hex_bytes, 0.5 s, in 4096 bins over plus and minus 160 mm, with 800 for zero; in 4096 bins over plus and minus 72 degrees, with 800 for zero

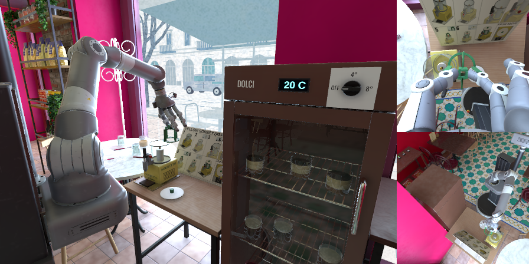R -166 280 1222, 20 97 16, 71 -3 -71, 16, tips 0 -20 176, 30 94 177, 0 19 178, -30 95 176. Base. Camera 639, 0 26 97, 100 1 0

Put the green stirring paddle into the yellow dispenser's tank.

6FD42C845819807758FE3800800800800800800800800800800800800800800800
